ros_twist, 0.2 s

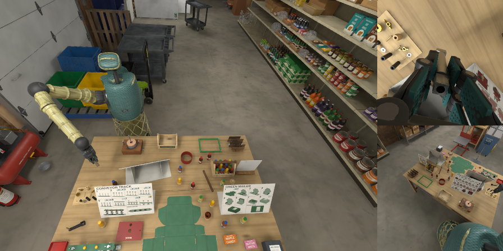R 723 -277 300, 1 -1 -100, -43 90 -1, 18. Base. Camera 1571 180 1518, -61 25 -75, 31 95 6

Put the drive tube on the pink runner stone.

twist: {linear: {x: -0.169, y: 0.216, z: 0.054}, angular: {x: -0.01, y: 0.00, z: 0.63}}
gripper: {position: 0.008}
cmd_vel: {linear: {x: 0.000, y: 0.000}, angular: {z: 0.00}}
